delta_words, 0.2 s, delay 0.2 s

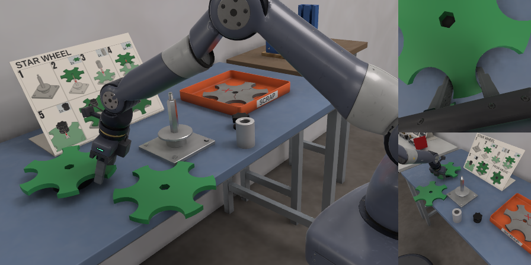R -279 487 823, -36 93 9, 25 0 97, 44. Base. Camera 519, -4 43 90, 100 9 0

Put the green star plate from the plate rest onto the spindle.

R up 18 away 1 tipaway 0 close 10 B500500500
